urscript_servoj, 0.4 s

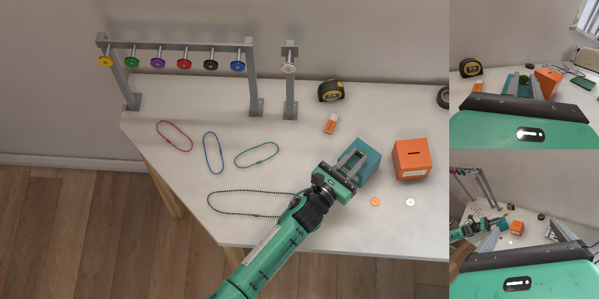R joints 28 59 -17 132 -124 55 17, 571 -243 361, 78 49 -40, 55 -83 6, 110. L joints 25 28 -44 87 3 3 -146, 708 90 99, 79 -61 1, -61 -79 1, 22. Torso joints 690. Camera 6 217 1672, 40 12 -91, 10 -99 -9
servoj([0.4948, 1.0220, -0.2993, 2.3092, -2.1620, 0.9630, 0.2985]) # right
rq_move(0) # right
servoj([0.4294, 0.4817, -0.7609, 1.5146, 0.0468, 0.0523, -2.5474]) # left
rq_move(205) # left
set_torso([0.690])

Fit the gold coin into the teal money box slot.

servoj([0.4263, 0.4774, -0.7599, 1.5055, 0.0430, 0.0606, -2.5484]) # left
rq_move(255) # left
